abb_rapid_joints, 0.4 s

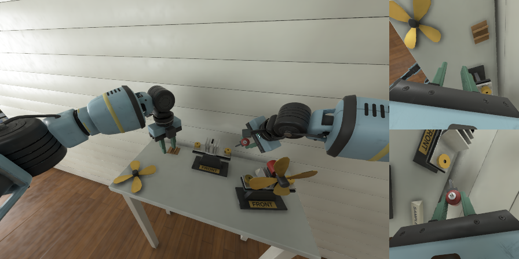R joints 138 42 -110 101 -104 50 -54, 640 -170 948, 56 23 -80, 67 44 60, 31. L joints 122 24 -86 75 90 -95 -83, 605 142 925, 1 -1 -100, 72 -70 1, 34. Torso joints 360. Base. Head 4 34. Camera 219 6 1280, 83 6 -56, 8 -100 0
T_ROB_R: MoveAbsJ [138.0,41.8,-109.9,101.0,-103.9,50.3,-54.0], vmax, fine, tool0;
T_ROB_R: g_MoveTo 30.6;
T_ROB_L: MoveAbsJ [122.3,24.4,-85.8,75.2,90.5,-94.8,-83.2], vmax, fine, tool0;
T_ROB_L: g_MoveTo 34.1;
Set_torso [360.4];
Set_base [0.0,0.0,0.0];
Set_head [4.5,33.9];

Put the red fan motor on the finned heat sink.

T_ROB_R: MoveAbsJ [148.2,29.6,-115.7,103.4,-112.5,62.6,-66.7], vmax, fine, tool0;
T_ROB_R: g_MoveTo 20.3;
T_ROB_L: MoveAbsJ [118.8,38.9,-88.2,87.4,88.8,-90.4,-55.0], vmax, fine, tool0;
Set_base [-0.1,0.0,0.0];
Set_head [4.6,34.0];
